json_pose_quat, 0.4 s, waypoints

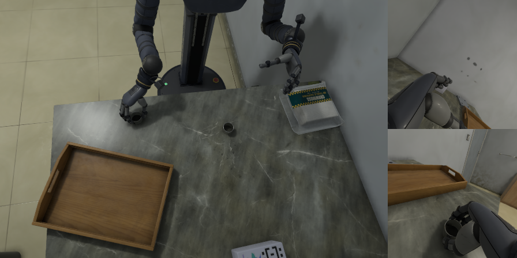R 481 -355 20, 45 5 -89, 32 -94 11, 39, tips 16 22 124, 21 75 126, 4 77 125, -12 74 122, -28 75 109. L 485 127 264, 42 -90 -9, -89 -39 -23, 96, tips 15 12 123, 21 -106 124, 4 -106 125, -13 -107 122, -28 -104 102. Camera 887 -264 899, -35 14 -93, 14 99 9
{"right": {"position": [0.481, -0.355, 0.020], "rotation": [0.014, 0.957, 0.173, 0.234], "gripper": 0.039, "thumb": [0.016, 0.022, 0.124], "index": [0.021, 0.075, 0.126], "middle": [0.004, 0.077, 0.125], "ring": [-0.012, 0.074, 0.122], "little": [-0.028, 0.075, 0.109]}, "left": {"position": [0.485, 0.127, 0.264], "rotation": [0.293, 0.572, -0.469, 0.607], "gripper": 0.096, "thumb": [0.015, 0.012, 0.123], "index": [0.021, -0.106, 0.124], "middle": [0.004, -0.106, 0.125], "ring": [-0.013, -0.107, 0.122], "little": [-0.028, -0.104, 0.102]}}

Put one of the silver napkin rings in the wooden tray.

{"right": {"position": [0.491, -0.358, 0.055], "rotation": [0.012, 0.957, 0.172, 0.234], "gripper": 0.024, "thumb": [0.016, 0.034, 0.122], "index": [0.021, 0.069, 0.125], "middle": [0.004, 0.070, 0.124], "ring": [-0.013, 0.069, 0.122], "little": [-0.028, 0.072, 0.109]}, "left": {"position": [0.486, 0.128, 0.264]}}
